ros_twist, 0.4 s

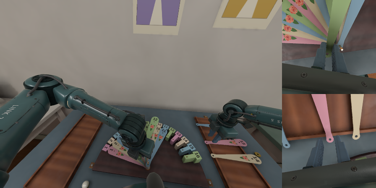R 441 -334 66, 0 0 -100, -99 -11 0, 25. L 308 33 105, 13 -9 -99, -34 -94 4, 14. Base. Camera 117 10 534, 82 10 -56, 11 -99 0

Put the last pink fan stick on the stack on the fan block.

right_twist: {linear: {x: 0.001, y: -0.004, z: -0.034}, angular: {x: 0.00, y: 0.00, z: 0.00}}
right_gripper: {position: 0.025}
left_twist: {linear: {x: -0.019, y: -0.089, z: -0.030}, angular: {x: 0.07, y: -0.10, z: -0.57}}
left_gripper: {position: 0.000}
cmd_vel: {linear: {x: 0.000, y: 0.000}, angular: {z: 0.000}}
